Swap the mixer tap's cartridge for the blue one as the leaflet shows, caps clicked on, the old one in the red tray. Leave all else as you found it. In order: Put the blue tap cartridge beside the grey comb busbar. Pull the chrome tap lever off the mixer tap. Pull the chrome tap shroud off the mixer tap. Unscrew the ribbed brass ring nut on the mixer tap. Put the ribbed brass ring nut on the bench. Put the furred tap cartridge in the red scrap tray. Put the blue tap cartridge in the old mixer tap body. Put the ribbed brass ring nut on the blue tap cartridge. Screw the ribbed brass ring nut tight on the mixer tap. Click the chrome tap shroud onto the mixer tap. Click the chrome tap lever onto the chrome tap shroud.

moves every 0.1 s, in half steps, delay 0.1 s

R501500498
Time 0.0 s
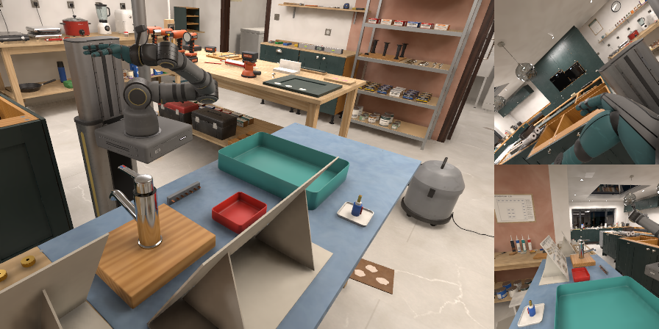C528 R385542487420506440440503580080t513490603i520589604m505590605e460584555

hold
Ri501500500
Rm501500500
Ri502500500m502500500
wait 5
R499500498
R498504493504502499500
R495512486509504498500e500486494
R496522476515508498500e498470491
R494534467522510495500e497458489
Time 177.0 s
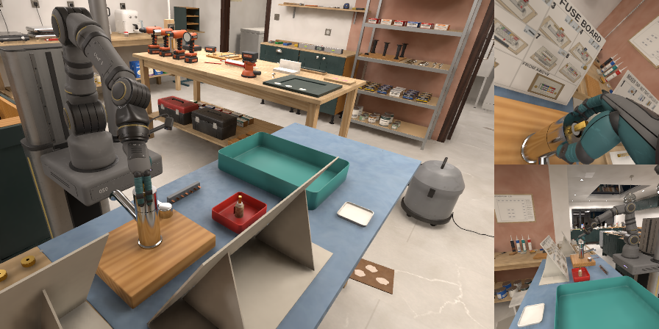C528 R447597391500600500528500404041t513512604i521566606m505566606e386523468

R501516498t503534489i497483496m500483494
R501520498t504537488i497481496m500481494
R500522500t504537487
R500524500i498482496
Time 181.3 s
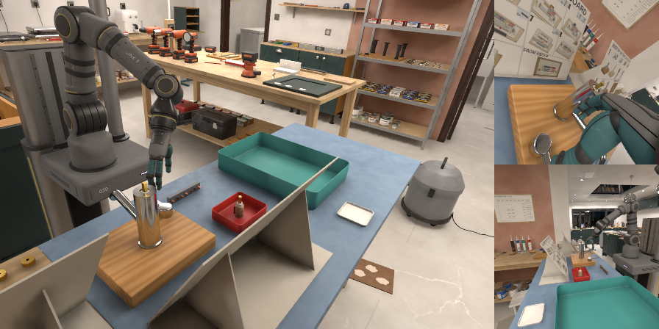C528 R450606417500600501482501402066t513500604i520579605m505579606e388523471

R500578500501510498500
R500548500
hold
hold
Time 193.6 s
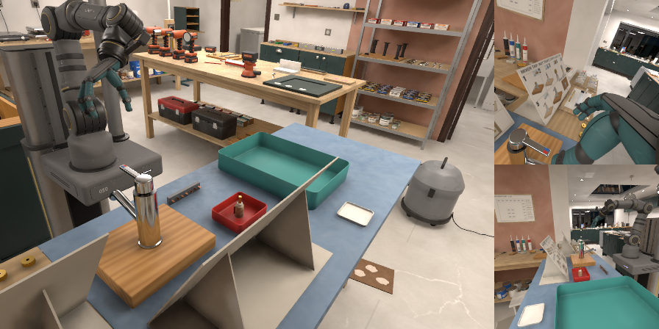C528 R427557410535588468432501427064t513501604i520578605m505577605e364525493

hold
hold
hold
hold
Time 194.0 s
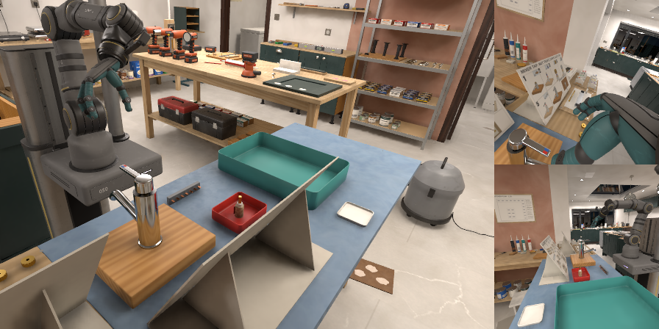C528 R427557410535588468432501427064t513501604i520578605m505577605e365525493

hold
hold
hold
hold
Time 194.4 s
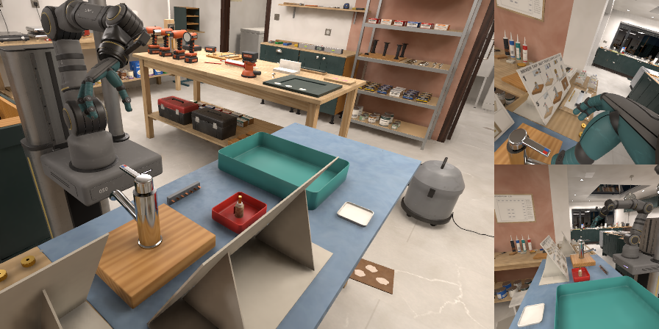C528 R427557410535588468432501427064t513501604i520578605m505577605e365525493

done
